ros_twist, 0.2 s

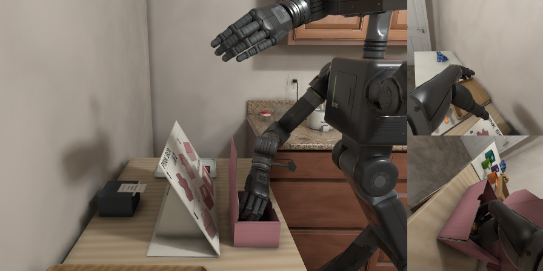R 376 163 30, 36 3 -93, 0 100 3, 48, tips 15 15 125, 21 77 125, 4 78 125, -12 72 122, -28 75 109. L 479 360 531, 78 -14 -61, -25 -96 -10, 96, tips 15 12 123, 21 -106 124, 4 -106 125, -13 -107 122, -28 -104 102. Base. Camera 513 993 540, 1 -96 -29, -100 -1 0

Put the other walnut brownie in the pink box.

right_twist: {linear: {x: 0.000, y: 0.002, z: -0.006}, angular: {x: 0.00, y: 0.00, z: 0.00}}
right_gripper: {position: 0.033}
right_thumb: {thumb_x: 0.000, thumb_y: 0.000, thumb_z: 0.000}
right_index: {index_x: 0.000, index_y: 0.000, index_z: 0.000}
right_middle: {middle_x: 0.000, middle_y: 0.000, middle_z: 0.000}
right_ring: {ring_x: 0.000, ring_y: 0.000, ring_z: 0.000}
right_little: {little_x: 0.000, little_y: 0.000, little_z: 0.000}
left_twist: {linear: {x: 0.000, y: 0.000, z: 0.000}, angular: {x: 0.00, y: 0.00, z: 0.00}}
left_gripper: {position: 0.096}
left_thumb: {thumb_x: 0.000, thumb_y: 0.000, thumb_z: 0.000}
left_index: {index_x: 0.000, index_y: 0.000, index_z: 0.000}
left_middle: {middle_x: 0.000, middle_y: 0.000, middle_z: 0.000}
left_ring: {ring_x: 0.000, ring_y: 0.000, ring_z: 0.000}
left_little: {little_x: 0.000, little_y: 0.000, little_z: 0.000}
cmd_vel: {linear: {x: 0.000, y: 0.000}, angular: {z: 0.00}}
